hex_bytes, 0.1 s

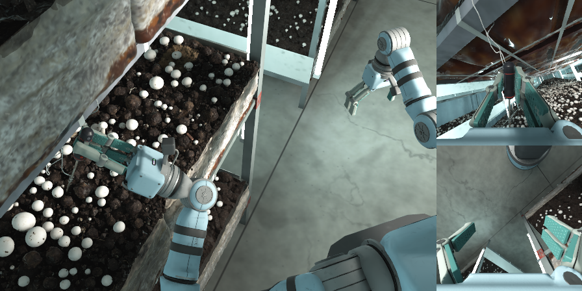R 434 990 914, 0 100 0, -94 0 -33, 120. L -233 649 504, -84 -53 11, -5 28 96, 20. Camera 2116, 0 79 61, 100 0 0

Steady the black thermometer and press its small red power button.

8007FF8008008008000008578028128027EE801E5D
